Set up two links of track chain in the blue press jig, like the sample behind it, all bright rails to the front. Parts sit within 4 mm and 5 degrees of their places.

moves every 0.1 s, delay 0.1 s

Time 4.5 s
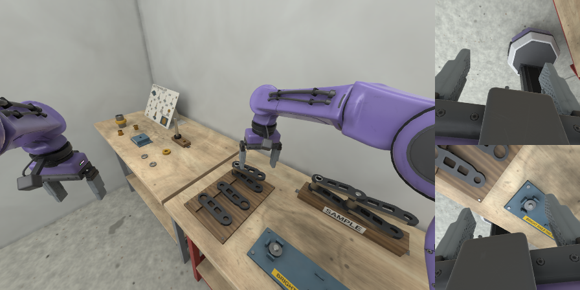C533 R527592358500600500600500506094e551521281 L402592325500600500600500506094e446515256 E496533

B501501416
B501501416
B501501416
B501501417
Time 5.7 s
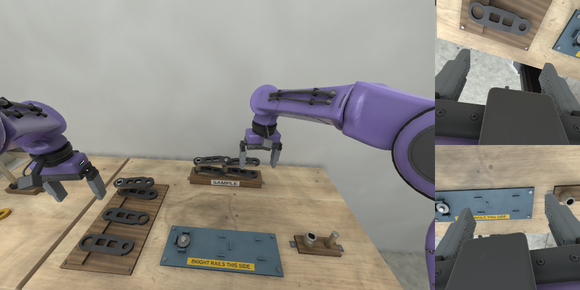C533 R528592358500600500600500506094e552521280 L402592325500600500600500506094e447515257 E496533

B501502456
R499500500 B501502463
B501502472
L499500499 B501502479
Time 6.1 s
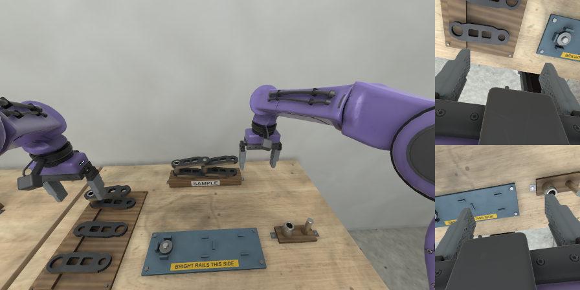C533 R527592358500600500600500506094e552521280 L402592325500600500600500506094e447515257 E496533

L498500499 B501502487
R498500500 L498500499 B501502495
hold
hold
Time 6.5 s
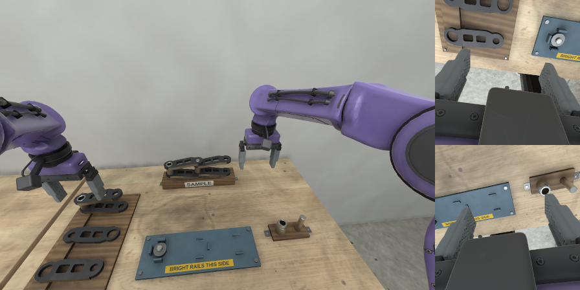C533 R527592358500600500600500506094e553521279 L402592325500600500600500506094e448515258 E496533

hold
hold
B500500500 E501501
E513516
E534540
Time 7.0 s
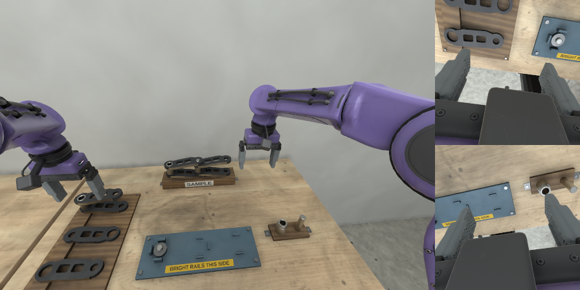C533 R527592358500600500600500506094e553521279 L402592325500600500600500506094e448515258 E497533

E553561
E556564
E540546
hold
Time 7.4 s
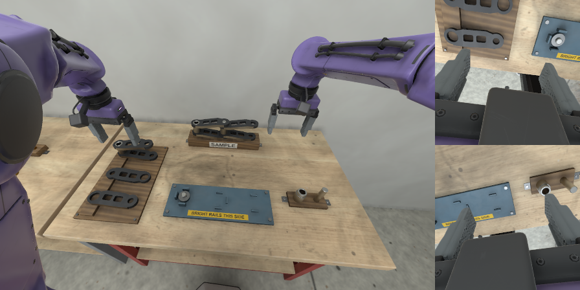C547 R553587351500600500599500486094e562516269 L424587344500600500599500486094e455510269 E508547

hold
hold
hold
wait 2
R502505497500500500460 L497506498500504500480
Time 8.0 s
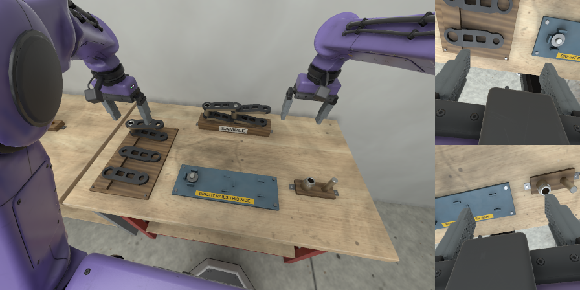C550 R558586349500600500598500482094e564515266 L429586348500600500598500482094e457509271 E511550

R505511493500500500460 L493514496500509500500
R511521487500500500473 L486528492500519500500
R515530482500499500500 L480539489500529500500
R519539477 L476548487500539500500
